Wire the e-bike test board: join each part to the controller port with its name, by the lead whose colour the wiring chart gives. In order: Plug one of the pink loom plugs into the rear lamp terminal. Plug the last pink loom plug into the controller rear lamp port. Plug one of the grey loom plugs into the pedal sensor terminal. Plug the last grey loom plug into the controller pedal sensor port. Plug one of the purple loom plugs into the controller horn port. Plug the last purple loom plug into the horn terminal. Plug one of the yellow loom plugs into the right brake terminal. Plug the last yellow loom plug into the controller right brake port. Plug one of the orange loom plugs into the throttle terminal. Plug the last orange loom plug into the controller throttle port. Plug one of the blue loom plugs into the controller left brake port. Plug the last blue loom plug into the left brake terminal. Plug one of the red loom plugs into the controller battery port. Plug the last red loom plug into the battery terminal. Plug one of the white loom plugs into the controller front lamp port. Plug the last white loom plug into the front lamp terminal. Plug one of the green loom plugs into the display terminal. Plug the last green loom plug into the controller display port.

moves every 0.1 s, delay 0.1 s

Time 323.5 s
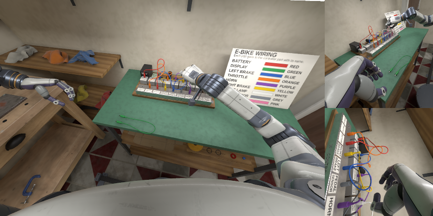C552 R533594372519574565430464562013t518527606i517567608m506543574r490540566l479539559e607599291 L394590331546583469428515433024t515472624i521434625m504434625r488433622l473431609e361555251

R452503457487517520500e446528517
R447507462487517520500
R444510464486516520500
R441514467486516520500
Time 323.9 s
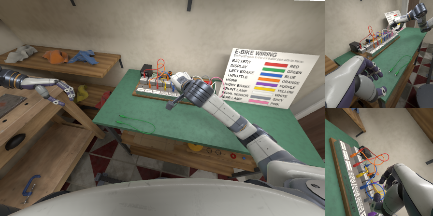C552 R514596355509588547457461581013t518527606i517567608m506543574r490540566l479539559e584610296 L394590331546583469428515433024t515472624i521434625m504434625r488433622l473431609e361555251

R440517470487516519500
R439519474487515519500e432520492
R438520476487515519500e436517486
R438522477488515519500e441513483
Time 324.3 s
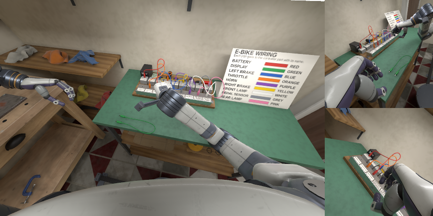C552 R491603343493595530484469594013t518527606i517567608m506543574r490540566l479539559e558619293 L394590331546583469428515433024t515472624i521434625m504434625r488433622l473431609e361555251

R438523477488515518500e454504490
R439525478488514518500e467494502
R441526479489514518500e475488510
R448531481490512516500e482489510
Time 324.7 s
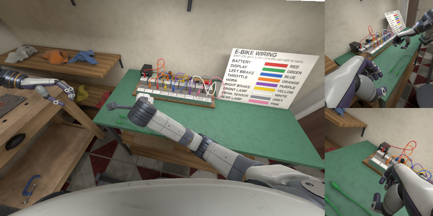C552 R466612334474595518509484598013t518527606i517567608m506543574r490540566l479539559e543618292 L394590331546583470428515433024t515472624i521434625m504434625r488433622l473431609e361555251

R455532484491511514500e486490508
R466529488493508511500e491492506
R476525491495506508500e495494505
R487515495497503505500e498497504
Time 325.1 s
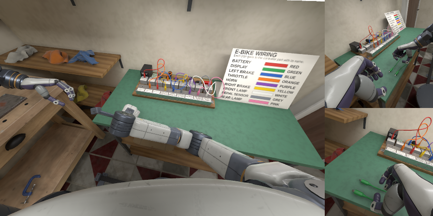C552 R449624327461591512524497597013t518527606i517567608m506543574r490540566l479539559e538615294 L394590331546583470428515433024t515472624i521434625m504434625r488433622l473431609e361555251

R495506498
hold
hold
hold
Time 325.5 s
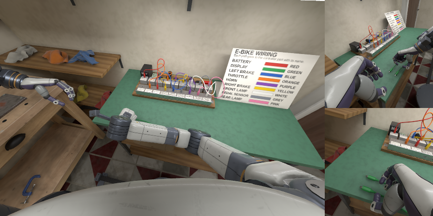C552 R447626326458590511526500597013t518527606i517567608m506543574r490540566l479539559e538614295 L394590331546583469428515433024t515472624i521434625m504434625r488433622l473431609e361555251

R495502501e497497502
R488504502e494493505
R483507503500499500500e491488509
R482510504e492486512
R488514503e497488512
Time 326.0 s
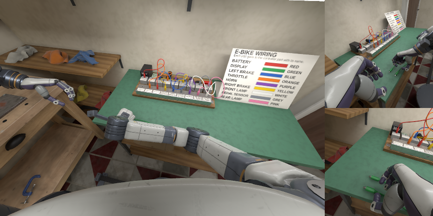C552 R443628327458590511525500597013t518527606i517567608m506543574r490540566l479539559e535611298 L394590331546583470428515433024t515472624i521434625m504434625r488433622l473431609e361555251

R495515501e502490511
R500513500e505493509
R500510500e504494507
R499508498e502495505
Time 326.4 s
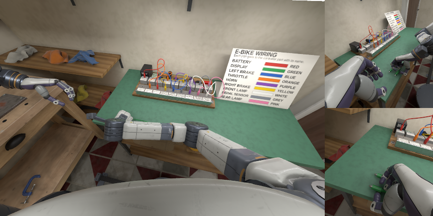C552 R440633328458590511525500597013t518527606i517567608m506543574r490540566l479539559e536607301 L394590331546583469428515433024t515472624i521434625m504434625r488433622l473431609e361555251

R499508496e501496504
R499506496e501498502
hold
hold
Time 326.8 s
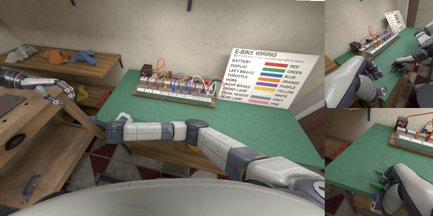C552 R440636327458590511525500597013t518527606i517567608m506543574r490540566l479539559e536606302 L394590331546583470428515433024t515472624i521434625m504434625r488433622l473431609e361555251

Ri500499500
hold
Rt500504500i501495500
Re501496504
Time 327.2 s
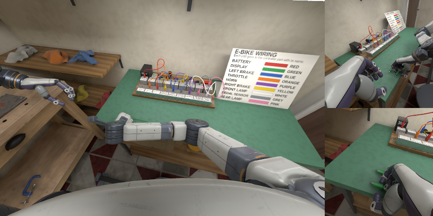C552 R440636327458590511525500597013t518527606i517567608m506543574r490540566l479539559e536606302 L394590331546583470428515433024t515472624i521434625m504434625r488433622l473431609e361555251

Rt500504500i501495500
Ri500495500
Rt500502500i500495500
Rt500502500i500495500
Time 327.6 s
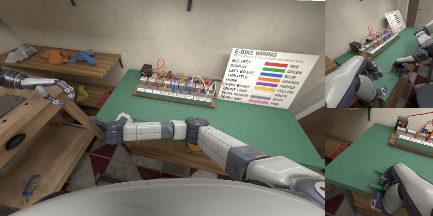C552 R440636326458590511525500597006t518532606i518561608m506543574r490540566l479539559e536605303 L394590331546583469428515433024t515472624i521434625m504434625r488433622l473431609e361555251

Rt500503500i501495500
Rt500503500i500499500
Rt500505497i501494497m500500499r500500499
Rt501512493i502488492m500500497r500500497l501501498
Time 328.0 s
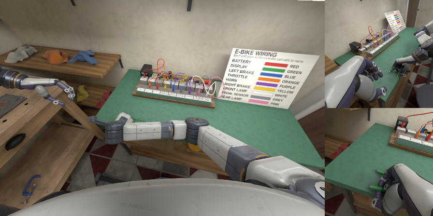C552 R440636326458590511525500597002t518534607i519558608m506543574r490540565l479539559e536605303 L394590331546583470428515433024t515472624i521434625m504434625r488433622l473431609e361555251

Rt502517489i504482488
Rt502513493i503487492m500500497r500500497l501500497
Rt501508496i502491496m500500497r500500497l500500498
Rt500506497i501493497m500500497l500500498
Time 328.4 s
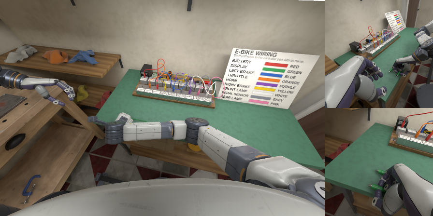C552 R440636326458590511525500597000t519535605i519557607m506543570r491540562l479539556e536605303 L394590331546583470428515432024t515472624i521434625m504434625r488433622l473431609e361555251

Rm500500497r500500497l500500498
Rm500500497l500501498
Rm500500497r500501497l500501498
hold
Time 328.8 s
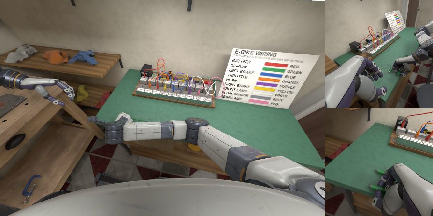C552 R440636326458590511525500597001t518534606i519557607m506544566r491540559l479540554e536605303 L394590331546583470428515433024t515472624i521434625m504434625r488433622l473431609e361555251

Rm500501497r499501498l500501498
hold
R500501500
Rm500501499r500502499
hold
Rt501509495i502492495
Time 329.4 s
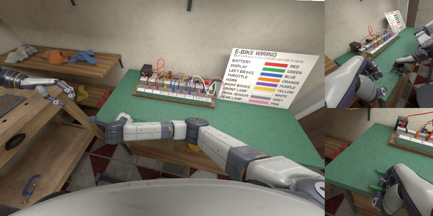C552 R440636326458590511525500597002t518535606i519557607m506545562r490543556l478541551e536605303 L394590331546583470428515433024t515472624i521434625m504434625r488433622l473431609e361555251

Rt501511494i502490494
R500500500t501513492i503487492
R500495500t500509495i501491495l500501499e500494505
R500487500t500506497i501494497e500487510
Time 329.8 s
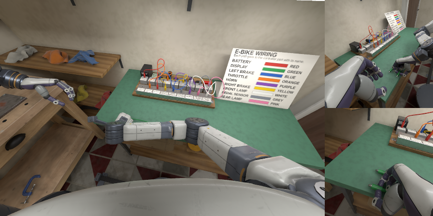C552 R440636326458590511525500597001t518535605i519557607m506545562r490543556l478542551e536605304 L394590331546583470428515433024t515472624i521434625m504434625r488433622l473431609e361555251

R499473500501497500500e499474519
R498461499501494499500e498463525
R496446499502490497500t500507496i501492496e497446532
R494436500502485495500e497430534
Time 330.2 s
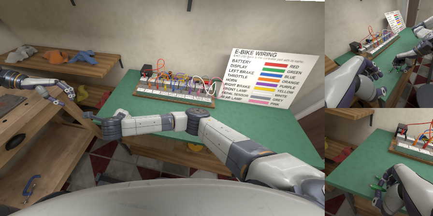C552 R439622326458590510519498598002t518535605i519557607m506545562r490543556l478542551e536592313 L394590331546583469428515432024t515472624i521434625m504434625r488433622l473431609e361555251

R490427502504480493500e498417532
R489425503505476492500t500509495i502490494e501412525
R487424504507473492500t501511494i503489493e504406516 Le500502500
R487424506508472492500t501509495i502491495e507406507
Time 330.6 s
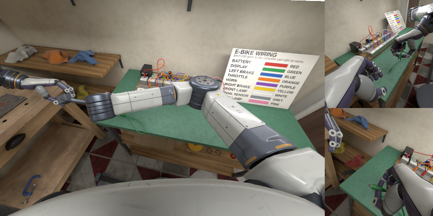C552 R435594327466594505488491599002t518535605i521557607m506545562r490543556l478542551e535558323 L394590331546583469428515432024t515472624i521434625m504434625r488433622l473431609e361556251

R488426508509471492500t501511494i500489493e509413498
R490426509510470491500t502513493i497488493e512421491
R492426508511470492500t503515491i500486491e512427485
R494427507512472493500t503517490i500485490e511435481
